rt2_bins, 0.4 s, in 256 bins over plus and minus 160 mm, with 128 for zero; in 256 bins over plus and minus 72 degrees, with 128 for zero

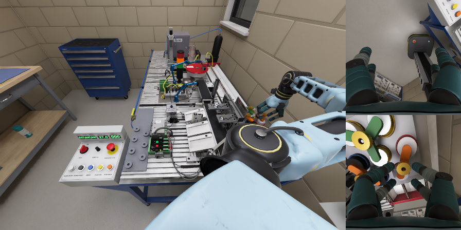R 48 -731 109, 0 0 -100, -88 -48 0, 30, tips 19 -23 131, 19 23 131, -19 23 131, -19 -23 131. L 378 300 305, 0 0 -100, 0 -100 0, 112, tips 19 66 131, 19 -66 131, -19 -66 131, -19 66 131. Base. Head -46 46. Camera 107 -59 571, 49 -50 -72, -72 -70 0

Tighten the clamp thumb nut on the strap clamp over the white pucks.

0 122 118 128 128 128 214 199 128 131 128 128 125 128 128 125 128 128 132 128 128 128 128 128 128 128 0 128 128 128 128 128 128 128 128 128 128 128 128 128 128 128 128 128
